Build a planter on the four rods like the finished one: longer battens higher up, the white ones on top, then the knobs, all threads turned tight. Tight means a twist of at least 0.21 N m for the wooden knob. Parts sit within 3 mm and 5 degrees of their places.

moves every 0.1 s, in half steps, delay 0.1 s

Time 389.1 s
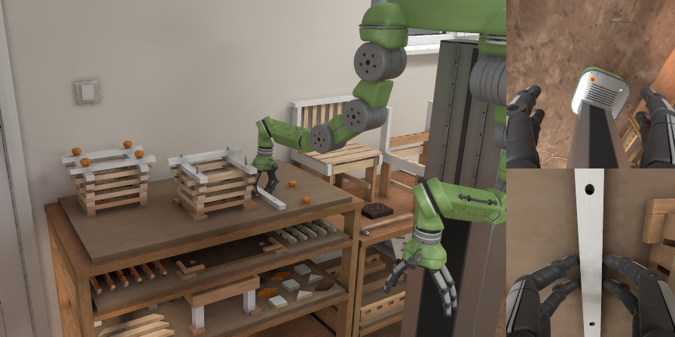C519 R509682710494600497413493451033t518476646i518524647m482525646r482476647e562611653 L600670512500600500423500564126t518574647i518426647m482426647r482574647e667621548

Rt500504500i500495500m500496500r500505500
Rt500504500i500495500m500496500r500505500
Rt500504500i500499500m500496500r500501500
Rt500503499i500494498m500494498r500507498
Rt500511496i500482493m500483494r500518493
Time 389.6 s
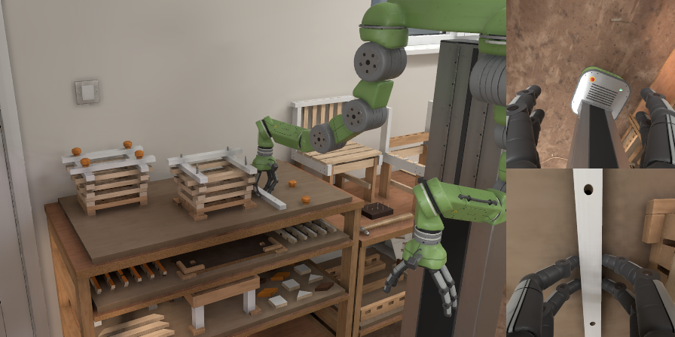C519 R509682710494600497413493451026t518480647i518521647m482521647r482479647e562611653 L600670512500600500423500564126t518574647i518426647m482426647r482574647e667621548

Rt500518492i500472487m500473488r500528487
Rt500519491i500471486m500472487r500530486
R502486498i500472487r500529486
R502462498
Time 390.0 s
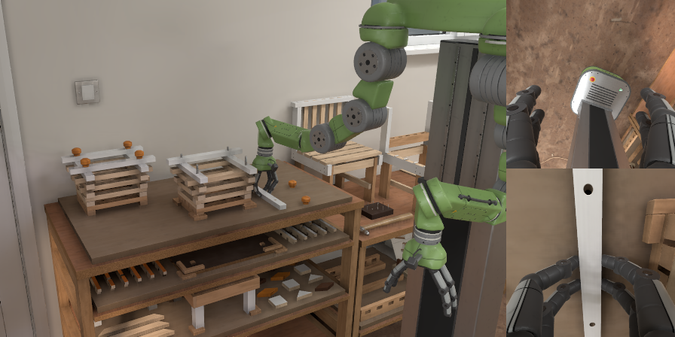C519 R509682710494600497413493451022t518481646i518519646m482519646r482481646e562611653 L600670512500600500423500564126t518574647i518426647m482426647r482574647e667621548

R502432496500498500500t500518492
R506406492500496500500
R509392486500494500500
R511388482500490498500e504462494 Le500502500
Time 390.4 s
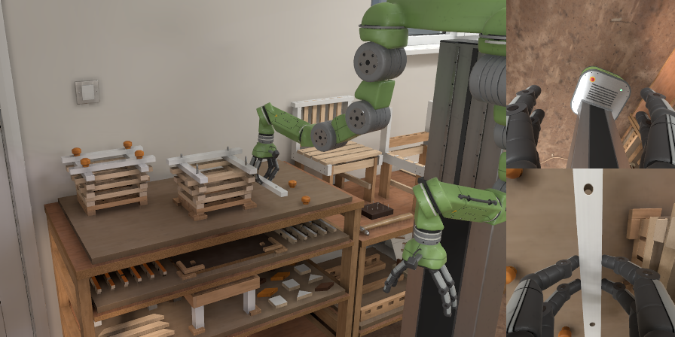C519 R510669709494600497414493450022t518481646i518519646m482519646r482481646e563609652 L600670512500600500423500564126t518574647i518426647m482426647r482574647e667621548

R513390477500486498500
R515392469498484498500
R519404463498480498500
R519420461500476498500
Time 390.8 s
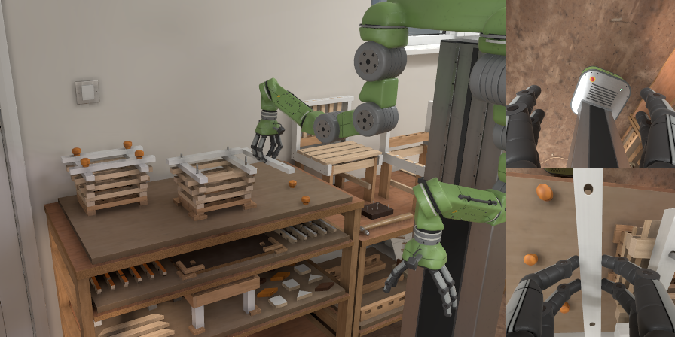C519 R513646705494600497419494442022t518481646i518519646m482519646r482481646e565601650 L600670512500600500423500564126t518574647i518426647m482426647r482574647e667621547

R518444455500472498500
R520464447500468498500
R518478445500464498500
R512486446500460498500e523476465 Le500502500
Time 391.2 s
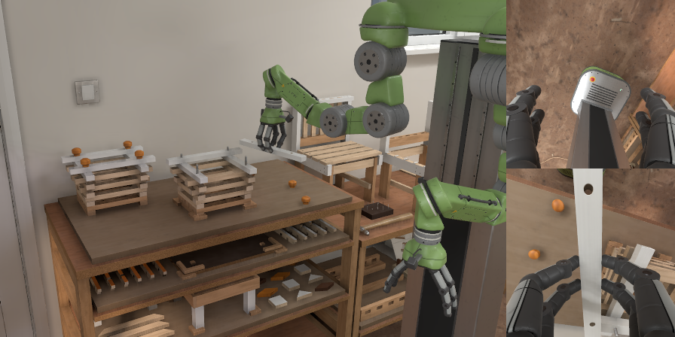C519 R517632694496600497434495425022t518481646i518519646m482519646r482481646e569595643 L600670512500600500423500564126t518574647i518426647m482426647r482574647e667621547

R506490450500460498500e517480469 Le500504500
R502490454500462498500e511494476
R496490458498462498500e505502484
R491492460498462500500e500502488
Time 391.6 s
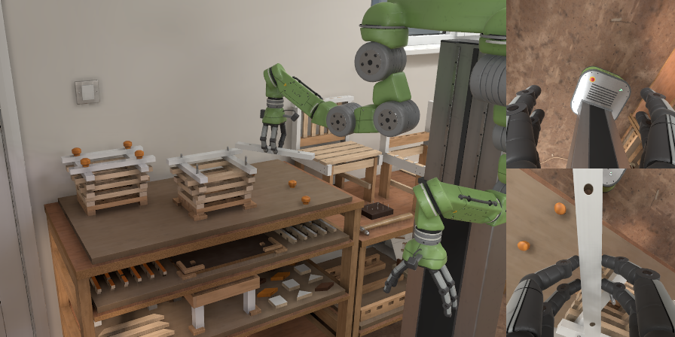C519 R518630685497600497456496411022t518481646i518519646m482519646r482481646e573592636 L600670512500600500423500564126t518574647i518426647m482426647r482574647e667622547

R485496465500462500500e498496490
R479496469500462498500e494488492 Le500500500
R473498471500464498500e490484496 Le500502500
R469500473498464500500
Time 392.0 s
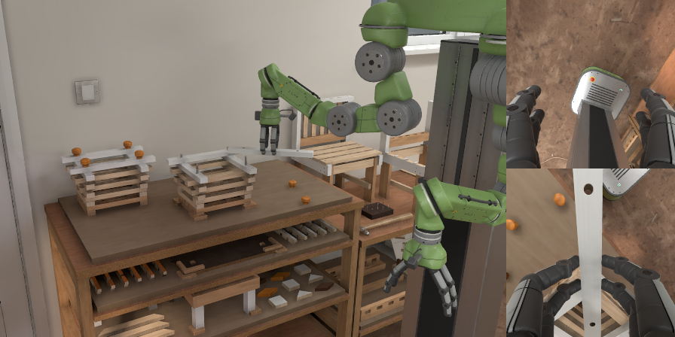C519 R514629676500600496486496401022t518481646i518519646m482519646r482481646e572591634 L600670512500600500423500564126t518574647i518426647m482426647r482574647e667622547

R463500477498462500500
R457500482500462500500
R449502486500462500500
R446500490498464502500
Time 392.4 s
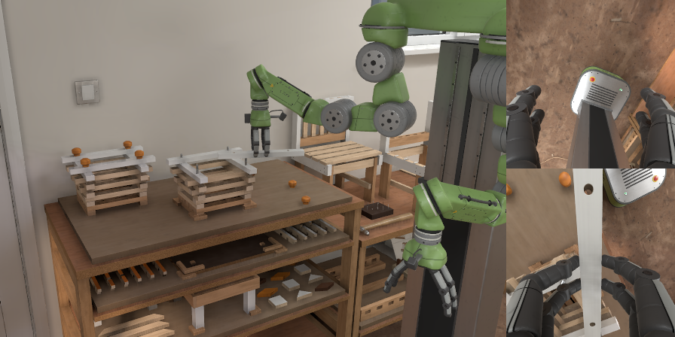C519 R505630672502600496515495401022t518481646i518519646m482519646r482481646e568589634 L600670512500600500423500564126t518574647i518426647m482426647r482574647e667622547

R440500492498464502500
R434502494500462502500
R438500498500466502500
R452500500500474502500
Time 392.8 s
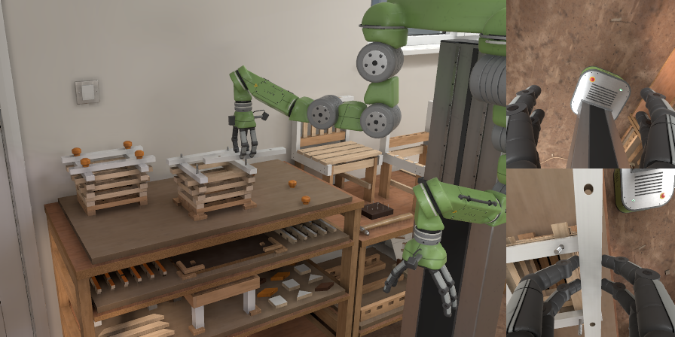C519 R491631670503600495542494409022t518481646i518519646m482519646r482481646e557586638 L600670512500600500423500564126t518574647i518426647m482426647r482574647e667622547

R470498501500484502500
hold
R500496500
hold
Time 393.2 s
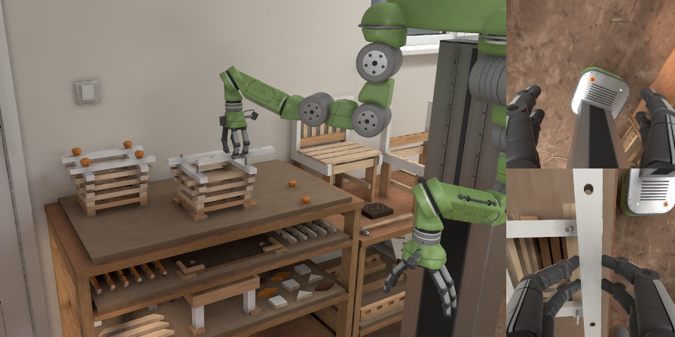C519 R485631671503600495551494414022t518481646i518519646m482519646r482481646e551585639 L600670512500600500423500564126t518574647i518426647m482426647r482574647e667622547

hold
R480498501
R458500504
R450500506
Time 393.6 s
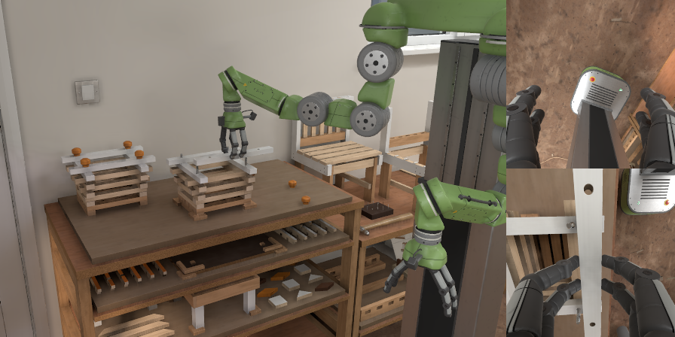C519 R482631671503600495550494414022t518481646i518519646m482519646r482481646e549585640 L600670512500600500423500564126t518574647i518426647m482426647r482574647e667622547

R454502506
R466500503
R484498501502502502500
R496502498
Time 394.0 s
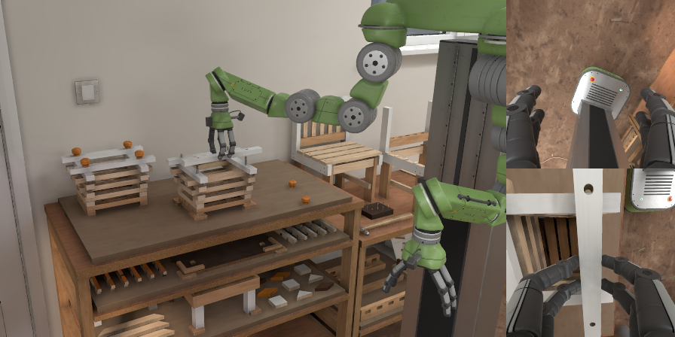C519 R473632672503600495550494414022t518481646i518519646m482519646r482481646e541583643 L600670512500600500423500564126t518574647i518426647m482426647r482574647e667622547

R502508498
R504510500
R502512502
R502512500
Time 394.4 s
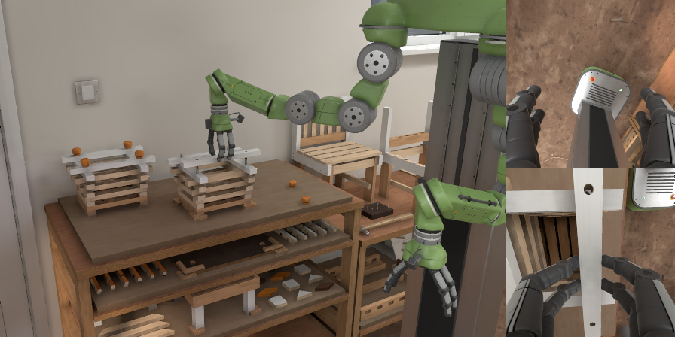C519 R473633672503600496550495413022t518481646i518519646m482519646r482481646e540584643 L600670512500600500423500564126t518574647i518426647m482426647r482574647e667622548

R502510498
R504506498
hold
hold
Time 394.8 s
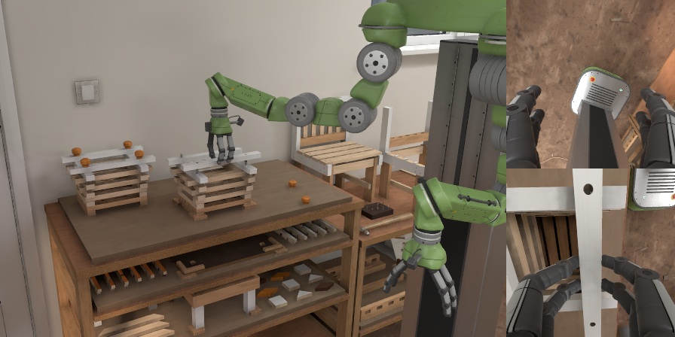C519 R473636672503600496550495413022t518481646i518519646m482519646r482481646e540586642 L600670512500600500423500564126t518574647i518426647m482426647r482574647e667622547

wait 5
R504510498
R504522498
R504524498
R504518498
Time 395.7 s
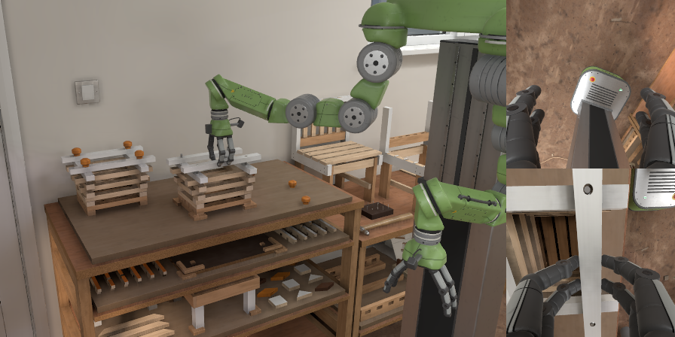C519 R473638672503600496550495413022t518481646i518519646m482519646r482481646e541587642 L600670512500600500423500564126t518574647i518426647m482426647r482574647e667622547

R504514498
R504508498498500500500
L502500500
hold
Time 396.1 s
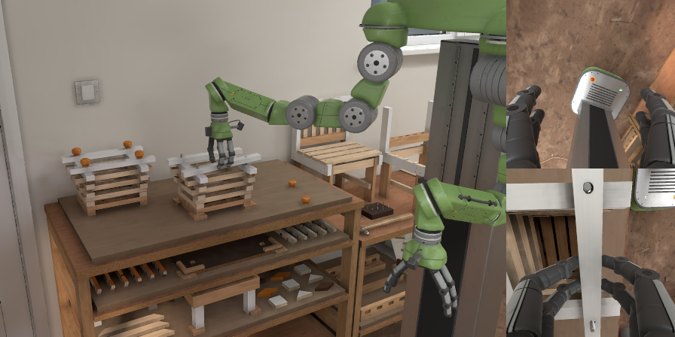C519 R473640672503600496550495413022t518481645i518519645m482519646r482481646e540588642 L600670512500600500423500564126t518574647i518426647m482426647r482574647e667622547

hold
R504504498498500504500
R506500500498500506500
R504502500498500508500
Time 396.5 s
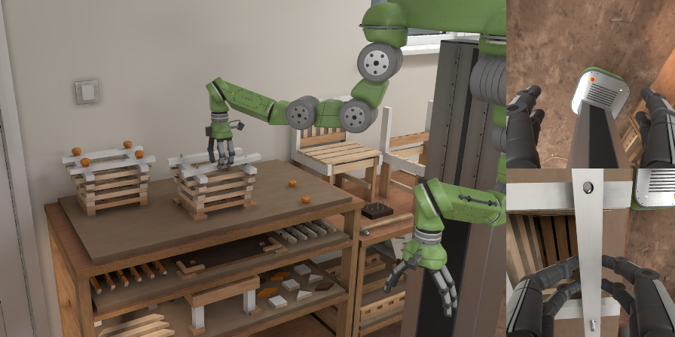C519 R473640672502600496550496413022t518481645i518519645m482519646r482481646e541588642 L600670512500600500423500564126t518574647i518426647m482426647r482574647e667622547

R504502500496500508500
R506504498
R504508500
Rt500518493i500473489m500472487
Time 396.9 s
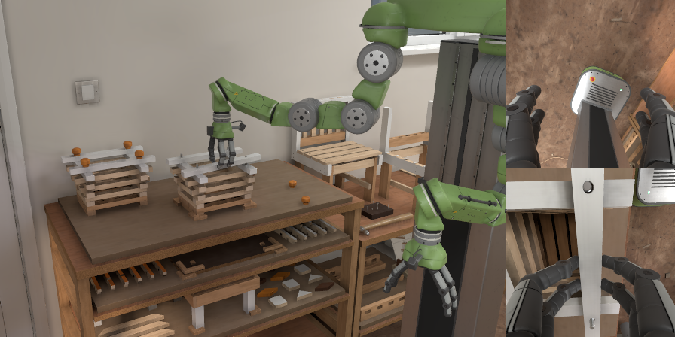C519 R473640672499600495550497413022t518481645i518519645m482519646r482481646e543590642 L600670512500600500423500564126t518574647i518426647m482426647r482574647e667622547

R504510498
hold
hold
R502504500
R502502500
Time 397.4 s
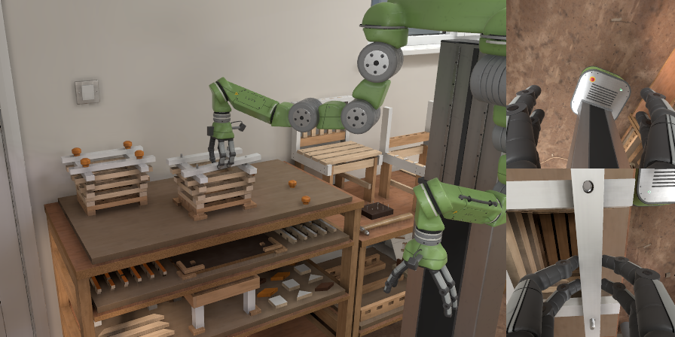C519 R473640672498600495550497413022t518481645i518519645m482519646r482481646e543590642 L600670512500600500423500564126t518574647i518426647m482426647r482574647e667622547

R502502500
hold
R502502500
hold
R502502498
R504502496
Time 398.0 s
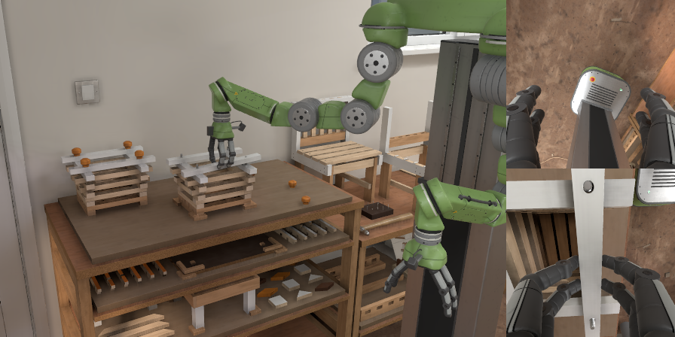C519 R473640672498600495550496413022t518481645i518519646m482519646r482481646e542590642 L600670512500600500423500564126t518574647i518426647m482426647r482574647e667622547

R504498498
R506496498
R506496500
R504498502
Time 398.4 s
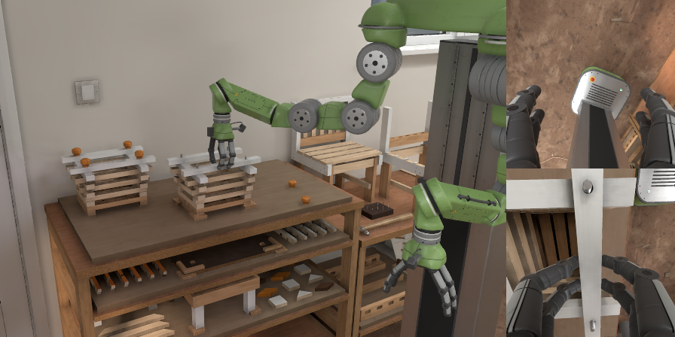C519 R473641672498600494550496413022t518481646i518519646m482519646r482481646e543590642 L600670512500600500423500564126t518574647i518426647m482426647r482574647e667622548

R502498500500500502500
R502500500
R502502500498500504500
R504502500
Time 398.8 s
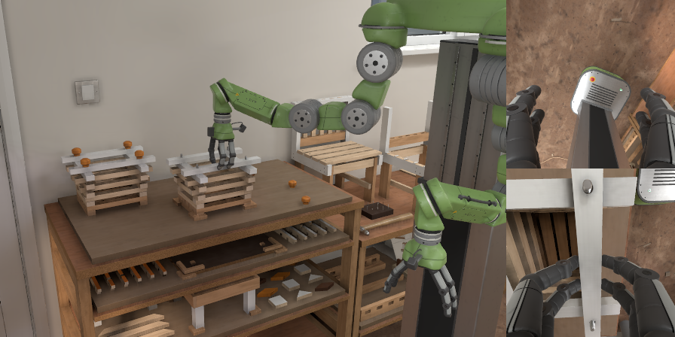C519 R473641672497600494550497413022t518481646i518519646m482519646r482481646e543591642 L600670512500600500423500564126t518574647i518426647m482426647r482574647e667622548

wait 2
R502500498t500514495i500479492m500479491r500522491
Rt500505499i500493498m500492498r500508498
Rt500499500i500501500m500501500r500499500
R502500500t500499500i500501500m500501500r500499500
Rt500499500i500501500m500501500
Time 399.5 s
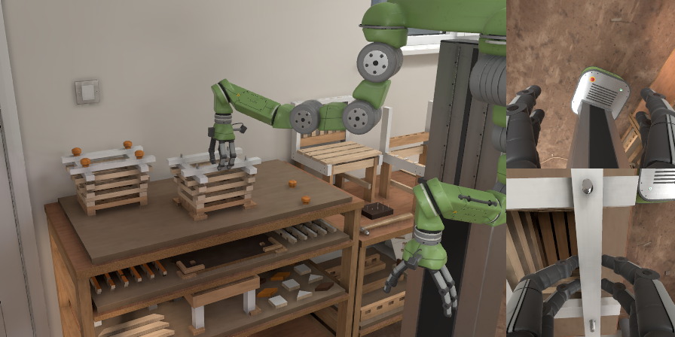C519 R473642672496600494550497413023t518480646i518519646m482520646r482480647e544591642 L600670512500600500423500564126t518574647i518426647m482426647r482574647e667622547

hold
R502494500
R504476500
R506454502t500500499
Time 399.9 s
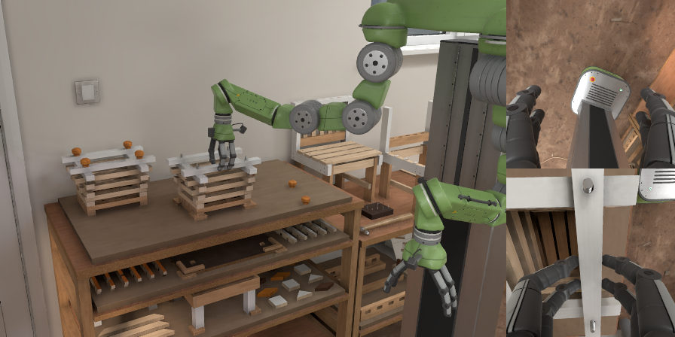C519 R473642672496600493550496413027t518479646i518521647m482522646r482479647e544591642 L600670512500600500423500564126t518574647i518426647m482426647r482574647e667622547

R516444509500498500500
R529448521500494500500t500500499i500501500m500501500r500498500
R548464540502490500500t500499501
R564482556502486500500
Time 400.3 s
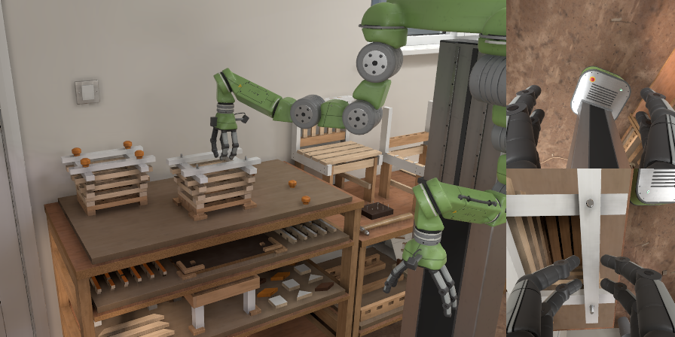C519 R476632675496600494552497414027t518479645i518521646m482521646r482479647e545587643 L600670512500600500423500564126t518574647i518426647m482426647r482574647e667622548

R576496565502484500500t500499501i500501500m500501500
R581502567502482498500
R581510567504482498500e541492514 Le500502500
R581516567504482498500t500499500
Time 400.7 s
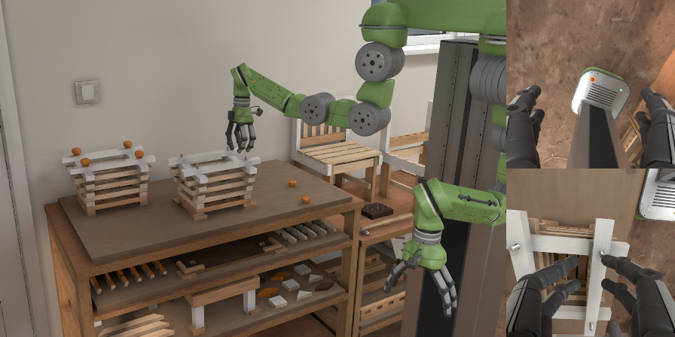C519 R491630688496600495561498421029t518478646i518522647m482523646r482477647e553586647 L600670512500600500423500564126t518574647i518426647m482426647r482574647e667622547

R578526565504484498500
R574534563502484498500
R572546561502484498500
R570550559504484500500
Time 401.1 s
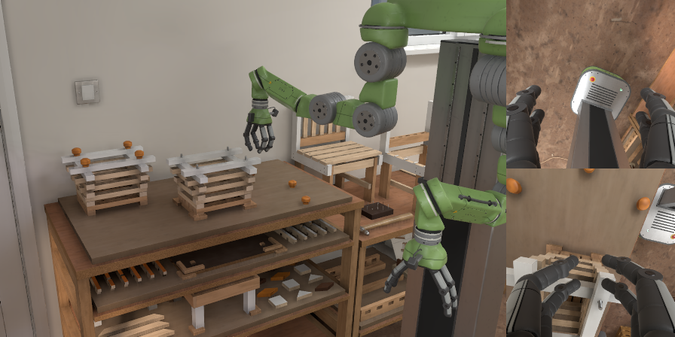C519 R507636703498600496571499429030t518477646i518523647m482523646r482477647e561586650 L600670512500600500423500564126t518574647i518426647m482426647r482574647e667622548

R570554557504484500500
R568554558504486498500
R568554558504486498500
R568554558504486500500
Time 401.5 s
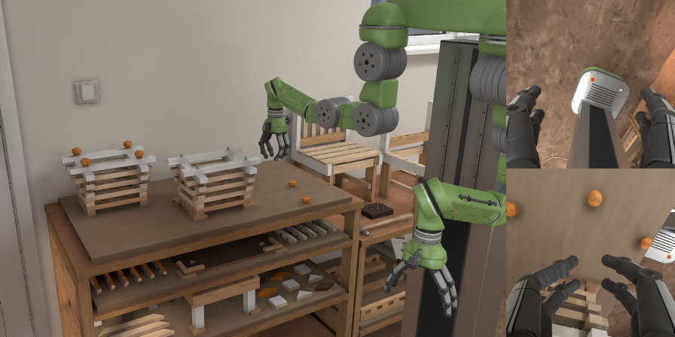C519 R520646714498600497578499437030t518477646i518523647m482523646r482477647e567591654 L600670512500600500423500564126t518574647i518426647m482426647r482574647e667622547

R566554558504486500500
R564552556504486498500
R554542544502488498500
R539528531502492500500
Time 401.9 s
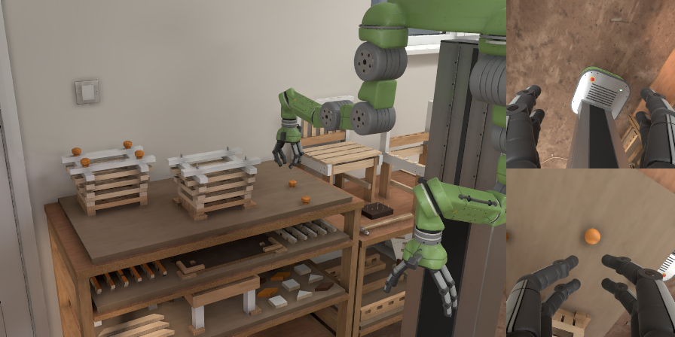C519 R536660729500600499585500447030t518477646i518523647m482523646r482477647e571594660 L600670512500600500423500564126t518574647i518426647m482426647r482574647e667622548

R521514515
R506504504502498500500
hold
hold
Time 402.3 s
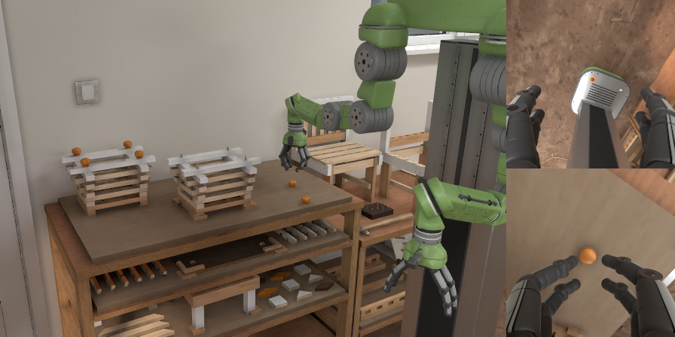C519 R542664733500600499587500450030t518477646i518523647m482523646r482477647e572595663 L600670512500600500423500564126t518574647i518426647m482426647r482574647e667622548

hold
hold
R500498498
R498498498
hold
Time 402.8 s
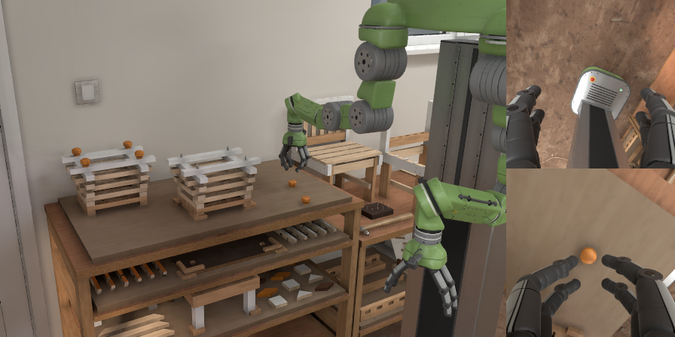C519 R541664733500600500587500451030t518477646i518523647m482523646r482477647e572595663 L600670512500600500423500564126t518574647i518426647m482426647r482574647e667622547

hold
hold
R500520500
R500542500
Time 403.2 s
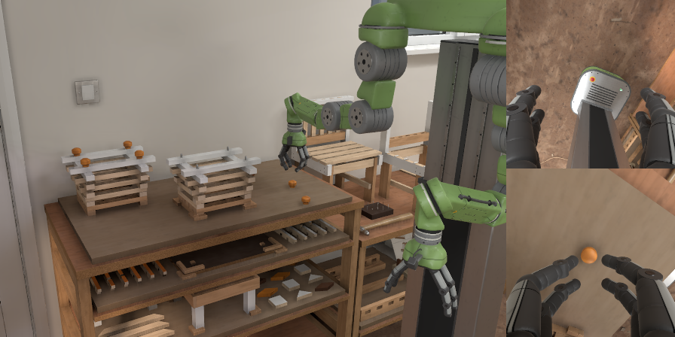C519 R541664733500600500587500451030t518477646i518523647m482523646r482477647e572595663 L600670512500600500423500564126t518574647i518426647m482426647r482574647e667622547

R500558500
R498562500
R498550498
R500532498
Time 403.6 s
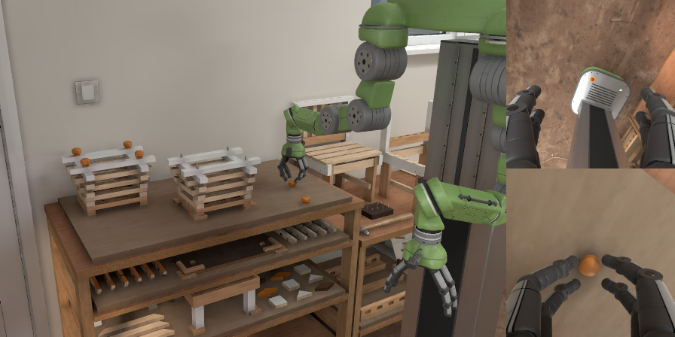C519 R541676734500600499587499451030t518477646i518523647m482523646r482477647e571599665 L600670512500600500423500564126t518574647i518426647m482426647r482574647e667622547

R502514498
hold
hold
hold
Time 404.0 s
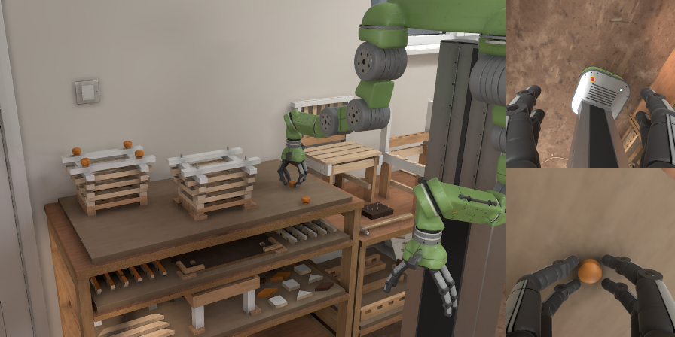C519 R541680734500600500587500451030t518477646i518523647m482523646r482477647e571600665 L600670512500600500423500564126t518574647i518426647m482426647r482574647e667622548

Rt500502500i500497500m500498500r500503500
Rt500504500i500495500m500495500r500505500
Rt500504500r500505500
Rt500504500i500495500m500495500r500505500
Rt500504500i500495500m500495500r500505500
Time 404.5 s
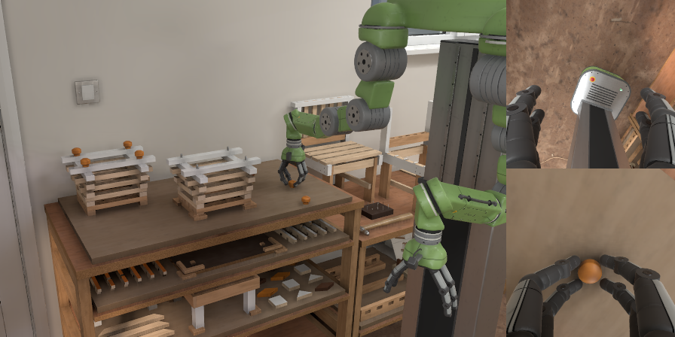C519 R541680734500600500587500451023t518480646i518519647m482519646r482481647e571600665 L600670512500600500423500564126t518574647i518426647m482426647r482574647e667622547

Rt500504500i500495500m500495500r500505500
Rt500504500i500495500m500495500r500505500
Rt500504500i500495500m500495500r500505500
Rt500504500i500498500m500495500r500502500
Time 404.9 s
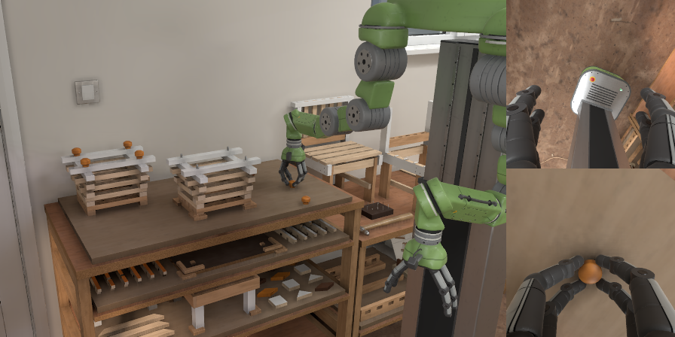C519 R541680734500600500587500451013t518485646i518514647m482514646r482486647e571600665 L600670512500600500423500564126t518574647i518426647m482426647r482574647e667622547

Rt500499500i500500499m500498500r500500499
Rt500502499i500494498m500495498r500506498
Rt500506497i500488495m500491495r500512495
R500496498t500509496i500486494m500488494r500515494
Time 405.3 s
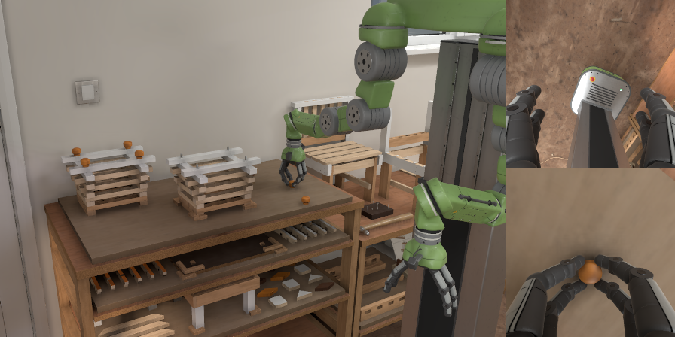C519 R541680734500600500587500451011t519486646i518513646m482512647r482487647e571600665 L600670512500600500423500564126t518574647i518426647m482426647r482574647e667622547

R500476496502498500500i500488495m500489495
R496452492502494500500i500488495m500491497
R489438478500484500500m500492497r500511495
R481434469498474500500
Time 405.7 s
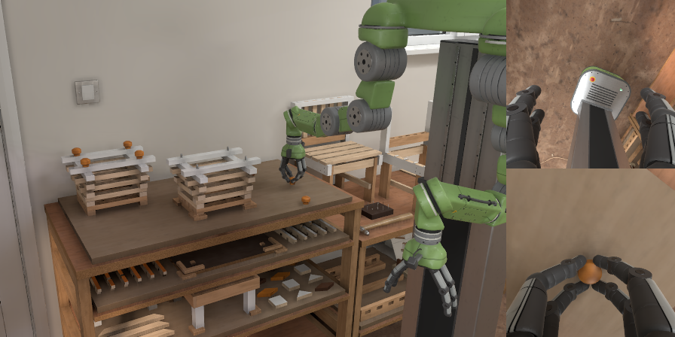C519 R541677734500600501588500452008t519487645i518511646m482509645r482490646e571599663 L600670512500600500423500564126t518574647i518426647m482426647r482574647e667622547

R474442459498468500500
R472452455500464500500
R472458455500462500500
R470460455498462500500
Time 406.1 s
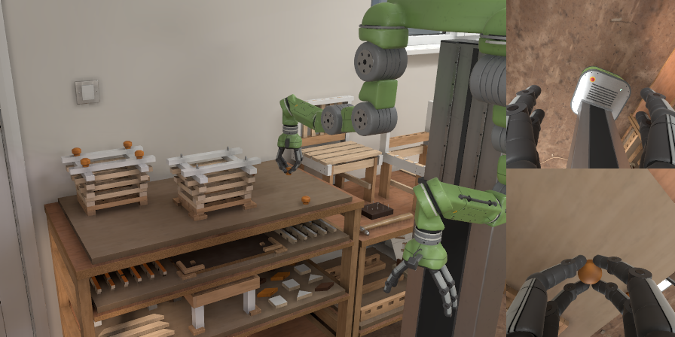C519 R536664726500600500595500470007t519488645i518511646m482509645r482491645e571597656 L600670512500600500423500564126t518574647i518426647m482426647r482574647e667622547

R472460455498462498500
R472460455498462500500
R472460455498464500500
R472460453500464500500
